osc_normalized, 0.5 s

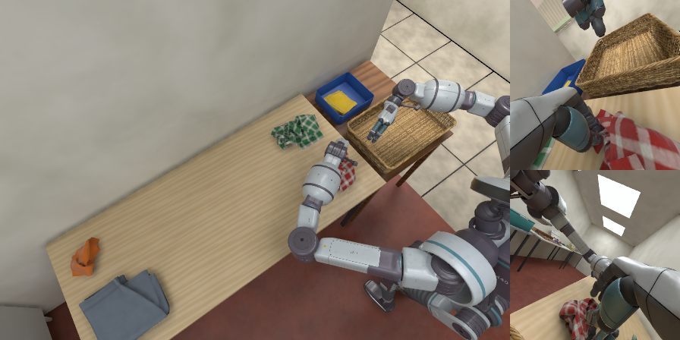R 655 -87 190, -15 55 -82, -22 79 57, 27, tips 21 34 153, 30 81 154, 6 82 154. L 724 36 22, 0 1 -100, -53 85 1, 0, tips 21 -48 154, 29 -67 156, 8 -59 154. Base. Camera 291 784 1500, 38 -21 -90, -56 -83 -4

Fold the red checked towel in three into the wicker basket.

[0.000, 0.000, 0.000, 0.000, 0.000, 0.000, 0.55, 0.000, 0.000, 0.000, 0.000, 0.000, 0.000, 0.000, 0.000, 0.000, 0.048, 0.017, 0.157, 0.000, 0.000, 0.000, 1.00, 0.000, 0.000, 0.000, 0.000, 0.000, 0.000, 0.000, 0.000, 0.000, 0.000, 0.000, 0.000]
